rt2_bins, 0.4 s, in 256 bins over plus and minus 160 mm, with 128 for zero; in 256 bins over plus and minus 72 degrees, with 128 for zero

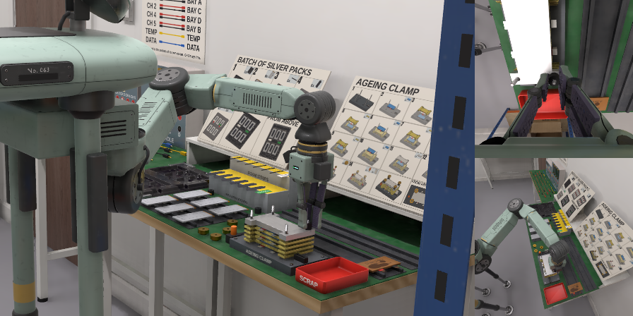R 630 -147 898, 0 0 -100, 100 -8 0, 16. Base. Camera -547 -1298 1424, 63 74 -23, 77 -64 4

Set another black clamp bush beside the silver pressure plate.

0 128 128 128 128 128 128 190 128 128 128
